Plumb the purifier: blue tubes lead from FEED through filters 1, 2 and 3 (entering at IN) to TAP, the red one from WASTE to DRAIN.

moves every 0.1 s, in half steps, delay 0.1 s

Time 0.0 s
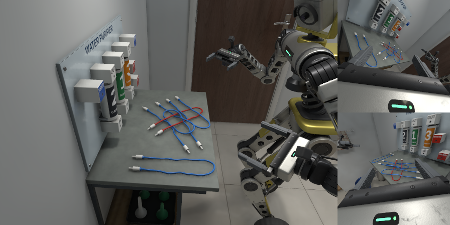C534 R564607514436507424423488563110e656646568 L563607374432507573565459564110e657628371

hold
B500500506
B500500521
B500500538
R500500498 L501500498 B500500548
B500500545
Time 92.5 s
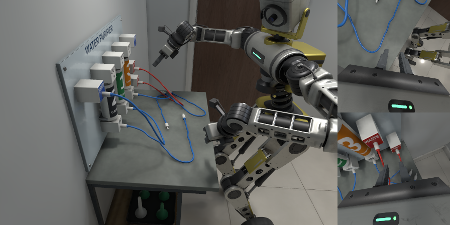C534 R490607512440578519530500595028e541584569 L543634405483583554596500529030e617581343

R554564532496538493500e508486515
R551568528496536491500e507492511 Le500500500
R546572527496536491500e503494503
R541574523496536493500e500496502
R536576520494534493500e500502500
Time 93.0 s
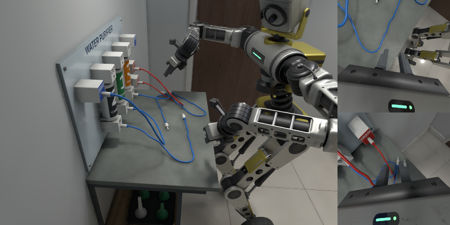C534 R504625520455582534560500580028e543581572 L543634405483583553596500529030e617581343

R531564515495530495500e497498497
R524552512497524497500
R514532507498514499500
R507518502498508499500
R502508501
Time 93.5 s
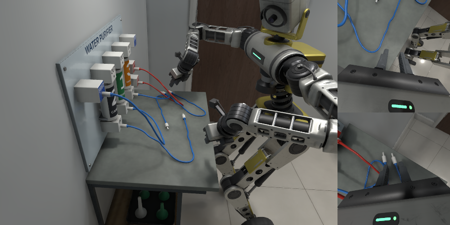C534 R511641524467585541577500563028e543583572 L543635405483583554596500529030e617581343

hold
hold
hold
hold
R497508503500492500500
R495520505500486500500
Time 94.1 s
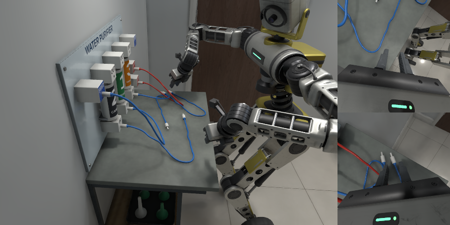C534 R512642524468586541578500562028e543583572 L543635405483583554596500529030e617581343

R492534510500480500500
R487540514500480500500
R486542516500486500500
R483538515500494500500
R488528511
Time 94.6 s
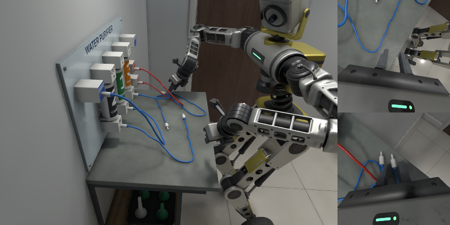C534 R509651528462586535568500573028e546586576 L543635405483583554596500529030e617581343

R493516506
R497506503
hold
R500500500
R500500500500500500472
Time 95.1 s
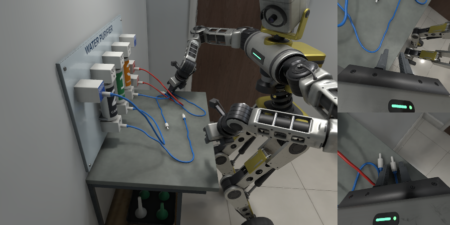C534 R507654529462586535568500573028e547588576 L543635405483583554596500529030e617581343

hold
hold
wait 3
R505478497
R508452492500498500500e501476504
R505426488500494500500e501464506
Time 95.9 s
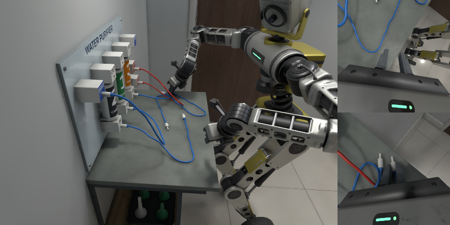C534 R508653529462586535568500573013e547587576 L543635405484583554596500529030e617581343

R501412487500488500500e502454508
R493404487500478500500
R484400486500470500500
R478400487500466500500
R478400487500466500500
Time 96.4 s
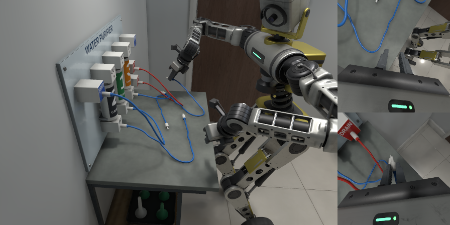C534 R507629525457586528555500583013e549576579 L543635405484583554596500529030e617581343

R478400485500466500500
R478402485500466500500
R476402486500464500500e511464501
R472404489500466500500e507464496
R462410489500470500500e502468493
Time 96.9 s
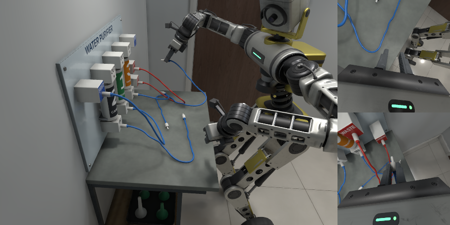C534 R501603521450586513526500597013e552567581 L543635405483583554596500529030e617581343

R452420492500474500500
R450442496500482500500
R452466500
R465484501500498502500
R480492501
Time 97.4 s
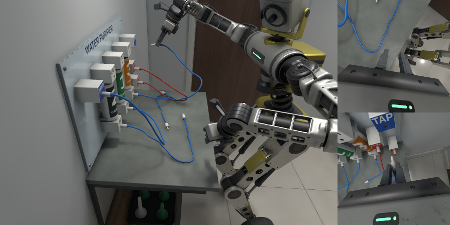C534 R489585520449586503507500600013e551561577 L543635405483583554596500529030e617581343

R490498501
hold
R500502500
hold
hold
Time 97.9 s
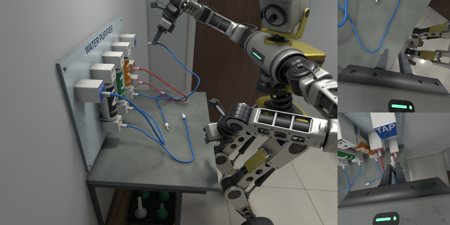C534 R486584520448586503507500600013e550560576 L543635405483583554596500529030e617581343

hold
hold
hold
hold
hold
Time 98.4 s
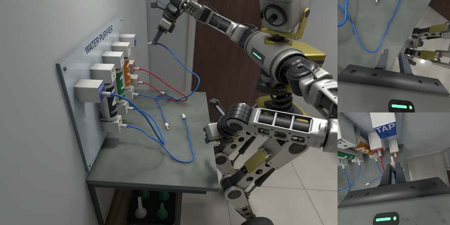C534 R486584520448586503507500600013e550560576 L543635405483583554596500529030e617581343

hold
hold
hold
R480500501
R462500504
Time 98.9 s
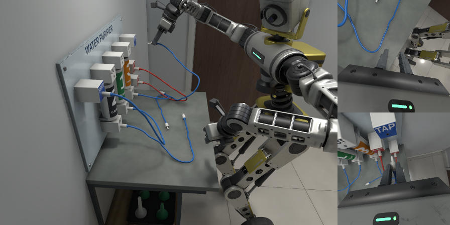C534 R486584520448586503507500600013e550560576 L543635405483583554596500529030e617581343

R452500504
R453500504
R459500502
R466500503
R472500503
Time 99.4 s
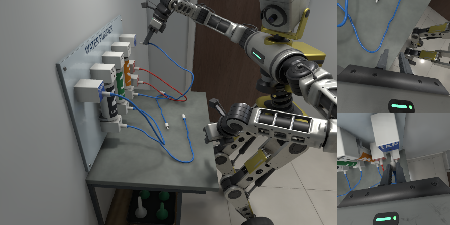C534 R475584521449586503507500600013e546561572 L543635405483583554596500529030e617581343

R474500503
R471500501
R468500502500500502500
R459500502501500506500
R455500503500500508500
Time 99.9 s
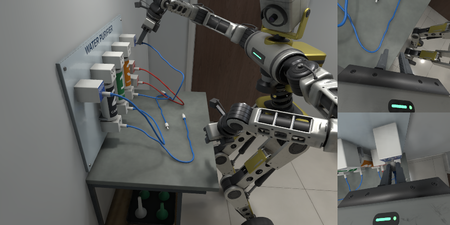C534 R468584521449586503507500600013e544561568 L544634405483583554596500529030e617581343

R459500502501500510500
R462500504
hold
hold
R486502502498500507500
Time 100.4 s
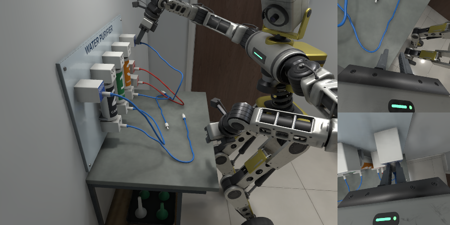C534 R467583521450586504507499600013e542560566 L544634405483583554596501529030e617581343

R504502499497500505500
R506502499
R506502499
hold
hold
